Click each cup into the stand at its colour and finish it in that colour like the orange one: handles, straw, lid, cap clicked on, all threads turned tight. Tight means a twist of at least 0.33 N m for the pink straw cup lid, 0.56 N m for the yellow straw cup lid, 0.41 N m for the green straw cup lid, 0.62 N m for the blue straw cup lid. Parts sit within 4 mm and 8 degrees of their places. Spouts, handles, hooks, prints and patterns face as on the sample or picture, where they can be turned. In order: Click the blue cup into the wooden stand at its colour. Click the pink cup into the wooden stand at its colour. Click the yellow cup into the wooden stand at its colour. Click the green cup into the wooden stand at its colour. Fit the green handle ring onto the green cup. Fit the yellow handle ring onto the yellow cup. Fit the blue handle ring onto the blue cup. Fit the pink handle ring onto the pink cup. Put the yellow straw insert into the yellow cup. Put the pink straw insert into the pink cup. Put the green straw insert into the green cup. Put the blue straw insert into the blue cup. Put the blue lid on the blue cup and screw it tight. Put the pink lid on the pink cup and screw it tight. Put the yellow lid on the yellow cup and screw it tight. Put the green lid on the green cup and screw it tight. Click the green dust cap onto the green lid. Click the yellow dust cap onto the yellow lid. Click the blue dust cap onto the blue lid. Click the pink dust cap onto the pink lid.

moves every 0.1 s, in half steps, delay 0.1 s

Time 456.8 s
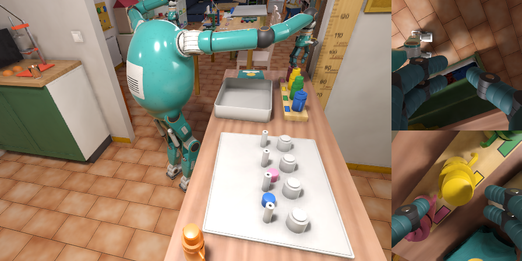C537 R634613546498600498414498449057t500463645i512536647m488536646e571567510 L452591676500600500569500573019t500519645i512483647m488483647e381555683

hold
B499499499
B498497493
B494493482
B490487468
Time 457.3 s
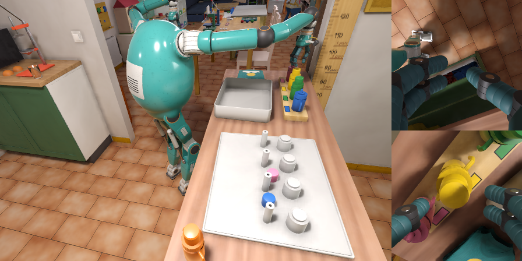C537 R634612542498600498413497450057t500463645i512536647m488536646e571567509 L454592676500600499570500572019t500519645i512483647m488483647e382555683

B485482456
B482478445
R500500498 B479475437
B476473431
B475471427
